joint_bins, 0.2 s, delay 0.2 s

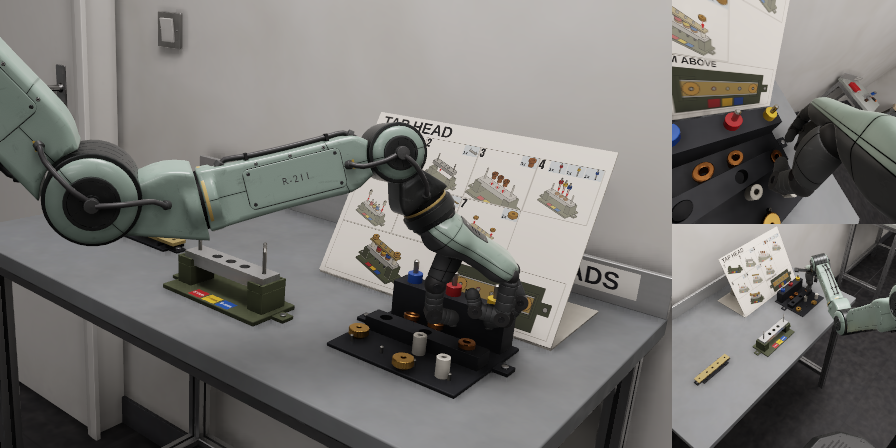R joints 30 34 70 -11 -69 19, 695 -377 52, 0 0 -100, 66 -75 0, 17, tips 22 31 129, 23 82 130, 8 53 90, -13 48 80. Torso joints 676. Camera -70 -858 453, 69 66 -29, 71 -71 6

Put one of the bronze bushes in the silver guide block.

128 128 125 128 131 129 25 128 129 128 128 126 128 128 128 128 128 128 128 128
